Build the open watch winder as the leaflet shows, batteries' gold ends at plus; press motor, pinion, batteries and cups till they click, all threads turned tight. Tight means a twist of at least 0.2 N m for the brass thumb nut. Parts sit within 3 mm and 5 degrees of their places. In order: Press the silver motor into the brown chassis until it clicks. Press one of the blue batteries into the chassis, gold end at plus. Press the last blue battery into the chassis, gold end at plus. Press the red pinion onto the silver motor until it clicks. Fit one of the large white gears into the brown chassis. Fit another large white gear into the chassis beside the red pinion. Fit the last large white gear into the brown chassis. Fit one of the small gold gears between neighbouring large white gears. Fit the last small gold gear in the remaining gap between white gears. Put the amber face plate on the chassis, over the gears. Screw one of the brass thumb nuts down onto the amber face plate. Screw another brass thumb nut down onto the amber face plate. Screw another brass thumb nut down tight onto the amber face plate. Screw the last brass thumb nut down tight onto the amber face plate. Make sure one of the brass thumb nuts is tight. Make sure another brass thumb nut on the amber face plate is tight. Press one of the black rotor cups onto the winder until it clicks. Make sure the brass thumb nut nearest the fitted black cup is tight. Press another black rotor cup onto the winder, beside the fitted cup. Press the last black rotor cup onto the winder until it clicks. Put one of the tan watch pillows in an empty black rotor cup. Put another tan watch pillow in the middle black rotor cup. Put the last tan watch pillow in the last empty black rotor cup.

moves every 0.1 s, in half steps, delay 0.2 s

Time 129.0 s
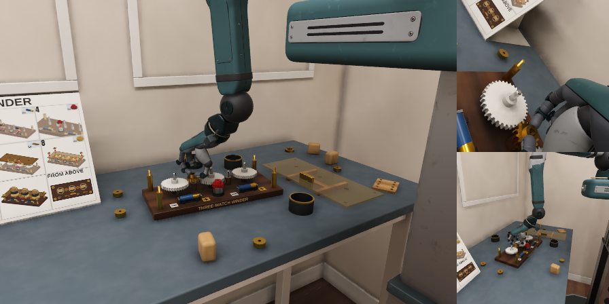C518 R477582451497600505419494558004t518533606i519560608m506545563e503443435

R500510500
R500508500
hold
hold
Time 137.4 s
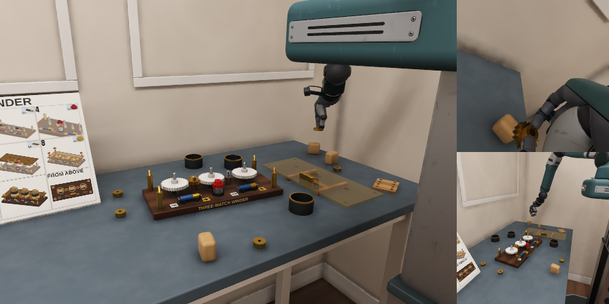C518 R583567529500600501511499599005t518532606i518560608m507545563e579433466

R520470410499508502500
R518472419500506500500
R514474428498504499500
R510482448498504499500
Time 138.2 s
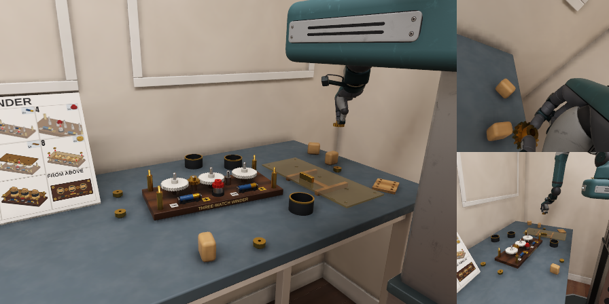C518 R588558503500600500518500598005t518532606i518560608m507545563e584418459

hold
B500500501
B500500506
B500500513
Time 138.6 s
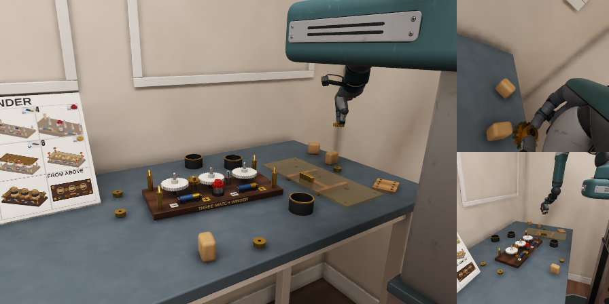C518 R588558503500600500518500598005t518532606i518560608m507545563e584418459

R500500500 B500500520
B500500527
B500500533
R498500499 B500500539
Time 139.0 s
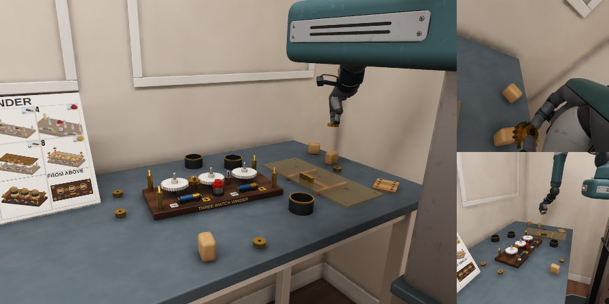C518 R581558504500600500512500599005t518532606i518560608m507545563e579418459

B500500545
B500500551
B500500556
B500500561
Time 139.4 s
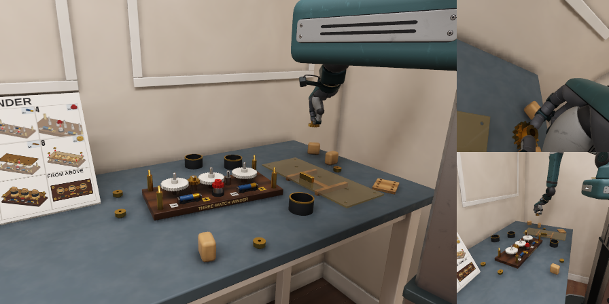C518 R563558503500600500499500600005t518532606i518560608m507545563e567418458

B500500565
R497498500500500500500 B500500570
B500500573
B500500577
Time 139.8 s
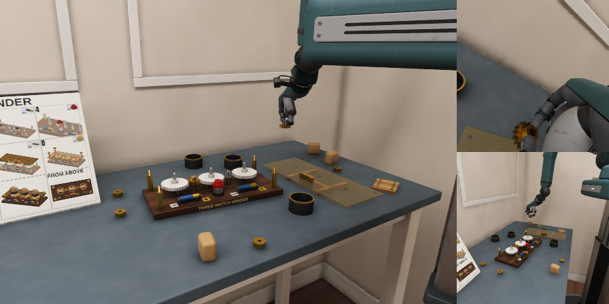C518 R538558498500600500480500598005t518532606i518560608m507545563e551418455

B500500579
B500500582
B500500584
B500500585
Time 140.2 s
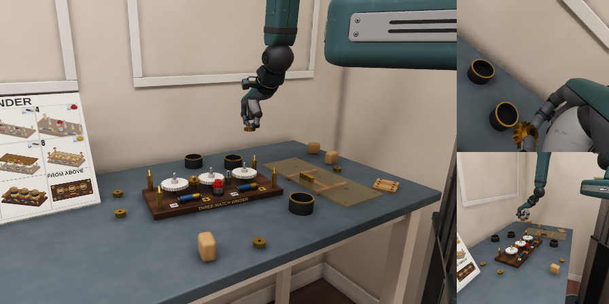C518 R509558485500600500457500590005t518532606i518560608m507545563e532418446

B500500586
B500500585
B500500585
B500500584
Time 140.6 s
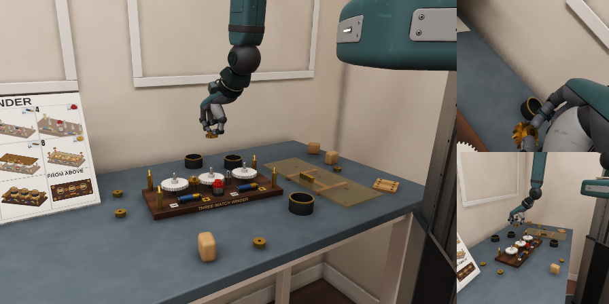C518 R483558463500600500436500576005t518532606i518560608m507545563e515418432

B500500583
B500500581
B500500578
B500500575
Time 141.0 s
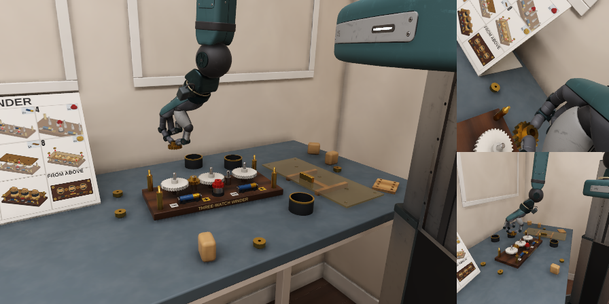C518 R463558437500600500419500558005t518532606i518560608m507545563e502418414

B500500572
Rt498503498i501493496 B500500567
B500500562
R500500500 B500500558
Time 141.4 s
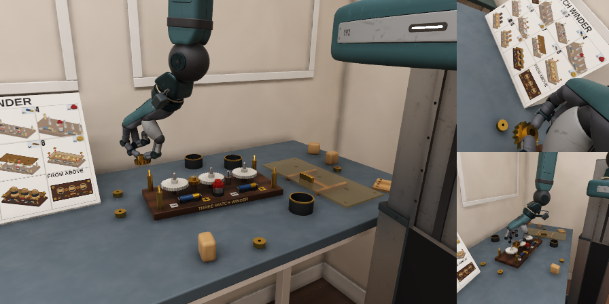C518 R452558411500600500408500539005t518532606i518560608m507545563e494418397

B500500553
B500500547
B500500541
B500500535
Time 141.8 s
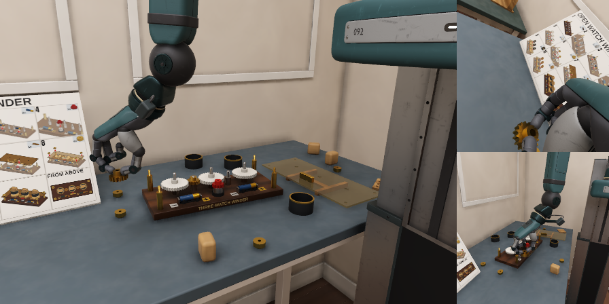C518 R447558390500600500403500524005t517532606i518560608m507545563e492418383

R500500500 B500500529
B500500522
R499500502 B500500515
R501500503 B500500509
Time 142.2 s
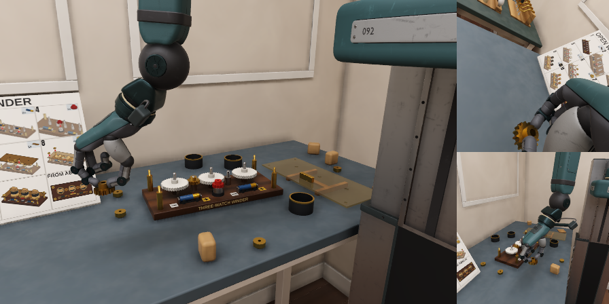C518 R446558378500600500401500515005t517532606i518560608m507545563e491418375

B502500501
R500498500 B510500491
B524500478
R496502498 B538499465
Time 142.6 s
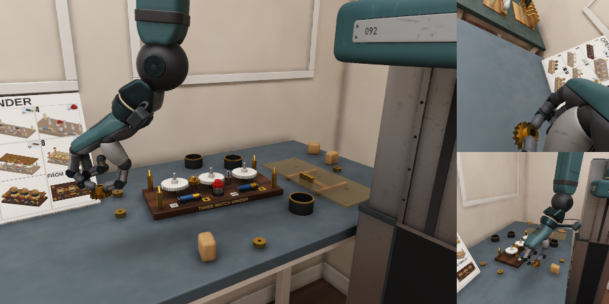C518 R445557377500600500401500514005t517532606i518560608m507545563e490418374

B549498454
R496502500 B556497448
B560497445
B561497446
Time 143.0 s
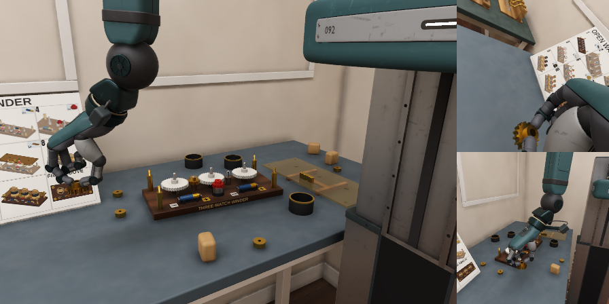C518 R430558383500600500404500527005t517532606i518560608m507545563e474418375

B559497447
B552497453
B543498462
B531499473
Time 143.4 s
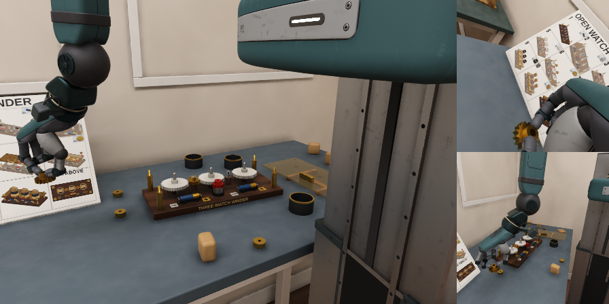C518 R411558394500600500409500542005t517532606i518560608m507545563e454418379

B518499485
R504498498 B506499493
B502500491
B504499480
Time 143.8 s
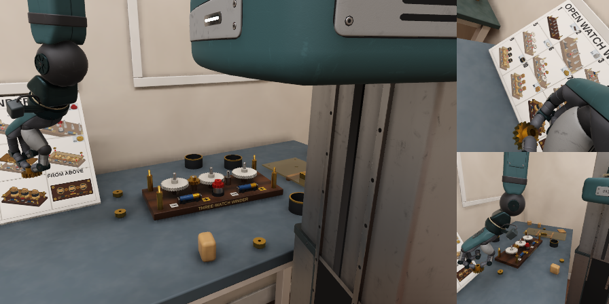C518 R405558399500600500412500547005t517532606i518560608m507545563e446418381

B508499468
B510499459
R498500502 B513499450
B515499441
